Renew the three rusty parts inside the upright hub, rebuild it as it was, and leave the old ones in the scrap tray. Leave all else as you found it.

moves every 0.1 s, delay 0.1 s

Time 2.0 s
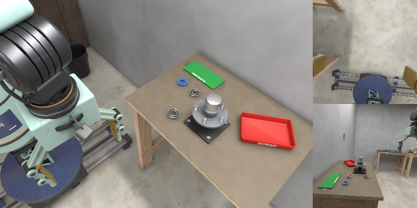C552 R452637314500600500424500435176e385465356

hold
B500503500
B500510500
B500520500
B499530500
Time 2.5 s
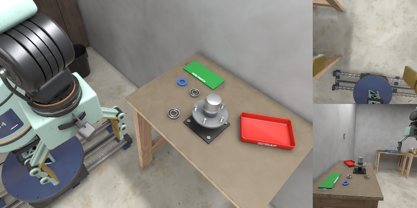C552 R455637316500600500424501435176e388465359

B499539500
B499546500
B499553500
B499558500
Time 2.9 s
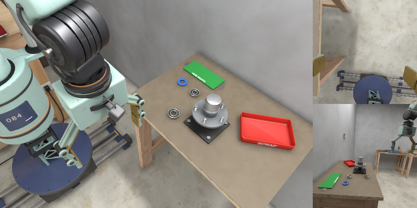C552 R469637330500600500424500435176e403465372

B499561500
B499563500
B498563500
B499562500
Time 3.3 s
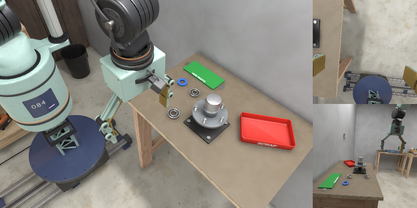C552 R490637348500600500424500435176e423465390

B499560500
B498555500
B499549501
B500542500
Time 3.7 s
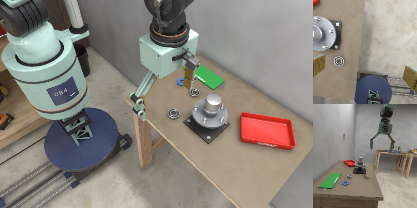C552 R508637364500600500424500435176e441465407

B500533500
B499524500
B499515500
hold
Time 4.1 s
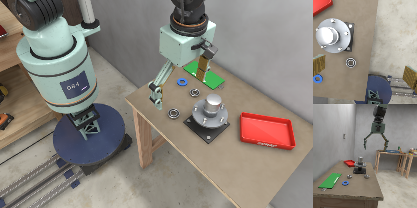C552 R517637372500600500424500435176e450465414

hold
hold
hold
hold
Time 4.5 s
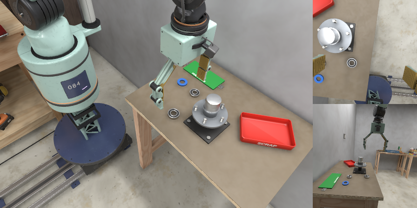C552 R517637372500600500424500435176e450465414

R501499500500500500460
R506493502500500500460
R514486505500500500460
R527485509500500500460
R540488512500500500460
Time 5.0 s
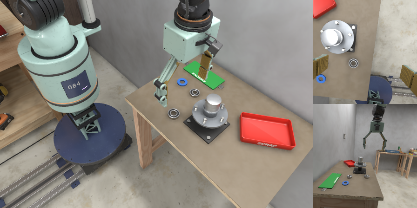C552 R521633373500600500424500435152e451464416

R546493514500500500460
R546496515500500500460
R542499513501500499460
R536502511501500499460
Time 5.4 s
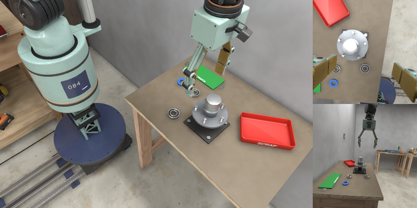C552 R541630379499600499424499435123e462469419

R524504507500500498470
R515505505500499498500
R506502502
hold
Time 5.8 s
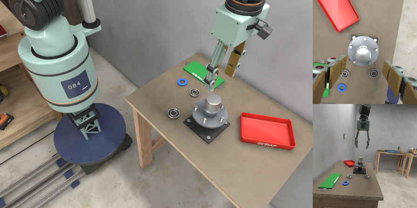C552 R550631382499600499424499435086e467472419

R500500500
hold
hold
hold
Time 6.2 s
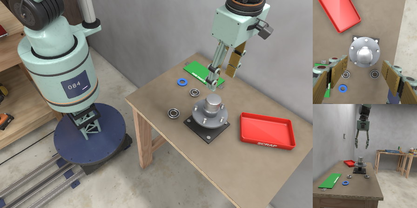C552 R550631382500600500424500435086e467472419

hold
hold
R500507500500499500492
R499516500
R499526501500498500500
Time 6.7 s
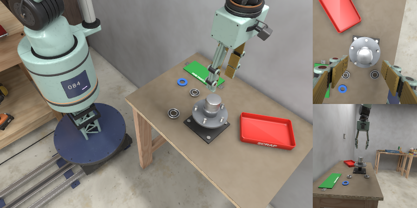C552 R550634382500600500425500434078e468473419

R499532502500498500500
R499536502500498500500
R499537501500498500500
R499535501
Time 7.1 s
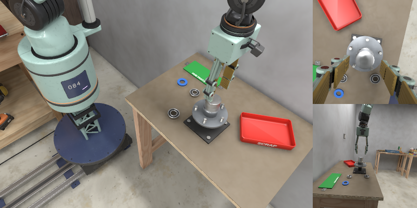C552 R550650383499600500427500432078e476479415

R500531500
R500523500
R500517500
R500510500
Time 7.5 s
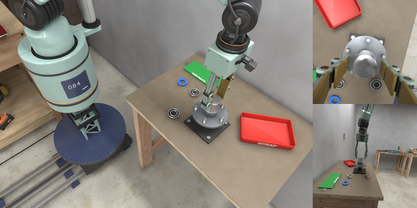C552 R550661383499600500427500432078e482484413

R500505500
hold
hold
R500500500500500499460
R500500500500500500460
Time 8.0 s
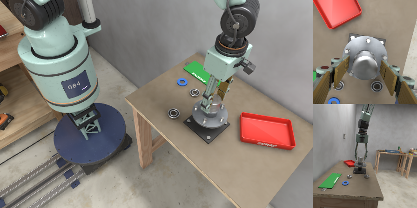C552 R550662383500600500427500432078e483485412

R499500500500500500460
R500501500500500500460
R500500500500500500460
R500500500500500500490
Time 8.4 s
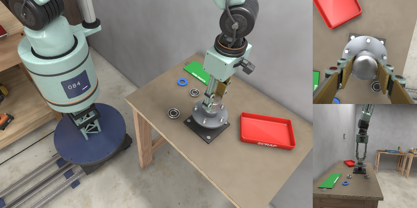C552 R550662383500600500427500431054e483485412

R500500500500500500490
R500500500500500500490
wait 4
R500497500
R500494500
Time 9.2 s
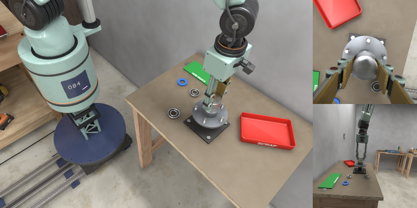C552 R550662383500600500427500431053e483485413

R500489500
R500486500
R500484500
R500479500
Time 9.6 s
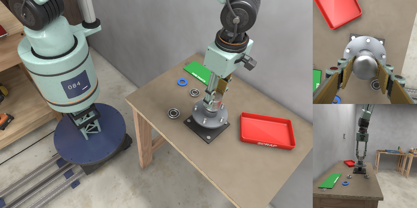C552 R550657383500600500427500431053e479482414

R500473500
R501469501
R506470505
R513476511
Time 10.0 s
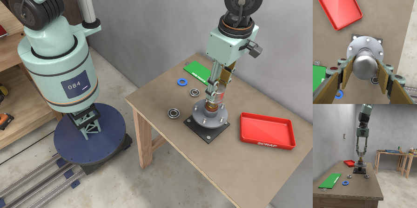C552 R551644384501600500427500432053e473476417

R524490519
R533503527
R536516529
R534522528
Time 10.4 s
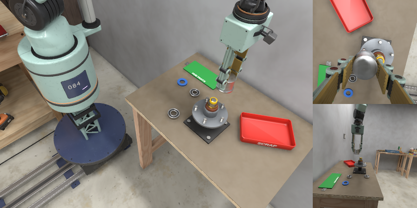C552 R563644394498600499427498432053e481480423

R532529525
R529534523
R524538521
R520541517
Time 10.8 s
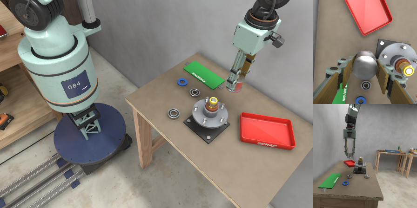C552 R575657405498600500427498432053e495491426

R515545512
R509548508
R504548504
R501545500
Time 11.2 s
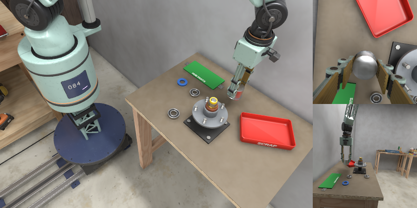C552 R580677409499600500427499431053e507503426

R499536499
R499525500
R499514500
R500507500
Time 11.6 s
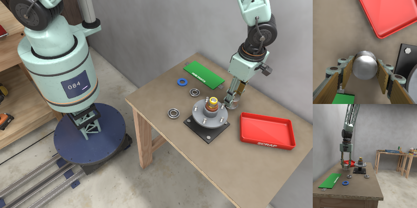C552 R580690408500600500427500431053e512510425

R500502500
hold
hold
R500501500500500500525
hold
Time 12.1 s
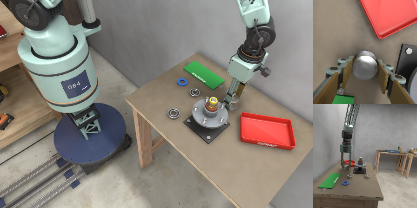C552 R580690408500600500427500431053e512510425

hold
hold
hold
hold
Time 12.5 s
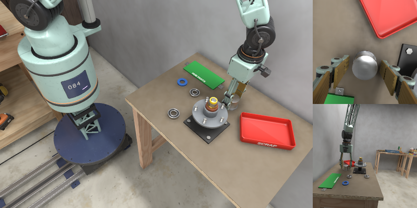C552 R580690408500600500427500431079e512511425

R500496500
R500489500
R500479500
R500470500
R499463499500504500476
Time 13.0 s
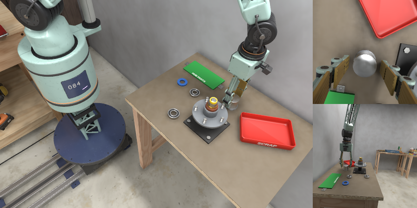C552 R580684408500600500427500431079e508505426

R498459498500513500500
R493457495500519501500
R489456491500520501500
R484457486501520501500
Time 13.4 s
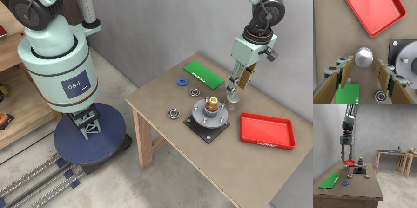C552 R578666407501600499415500448054e497493427

R478461482501521501500
R473467477500521501500
R469472475500520501500
R467480472500520501500
